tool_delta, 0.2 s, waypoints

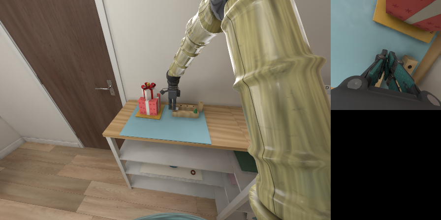R 49 455 677, 0 100 1, 12 -1 99, 5. Camera 543, 0 58 81, 100 0 0

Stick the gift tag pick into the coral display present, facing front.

R501500468500500498495
